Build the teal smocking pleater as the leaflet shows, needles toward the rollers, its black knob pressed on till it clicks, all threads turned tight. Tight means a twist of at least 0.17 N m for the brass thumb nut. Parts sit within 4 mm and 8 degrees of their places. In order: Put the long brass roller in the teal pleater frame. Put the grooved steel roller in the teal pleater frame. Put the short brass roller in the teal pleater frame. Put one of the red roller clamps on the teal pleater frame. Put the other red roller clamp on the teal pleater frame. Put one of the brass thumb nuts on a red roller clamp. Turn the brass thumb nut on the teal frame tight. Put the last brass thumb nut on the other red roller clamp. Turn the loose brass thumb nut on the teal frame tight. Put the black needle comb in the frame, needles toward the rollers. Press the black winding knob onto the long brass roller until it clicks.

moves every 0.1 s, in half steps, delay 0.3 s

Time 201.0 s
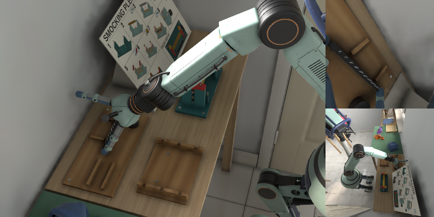C548 R444750471430567523496464593142t500406640i597556627m435538647e558657460

hold
R500500500
hold
R500498500
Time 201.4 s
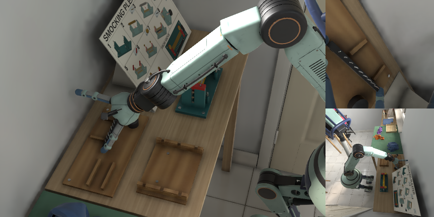C548 R444749471430567523497464593142t500405640i597556627m435538647e558656460

R500484500
R504470500500500498500
R520472499497500490500
R536480496495502482500
R544494493492504476500
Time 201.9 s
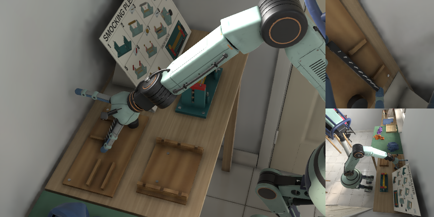C548 R444747471430567523497464593142t500405640i597556627m435537646e559656460

R544504493490502471500
R538512493488502467500
R534514494487502463500
R530514492487500461500
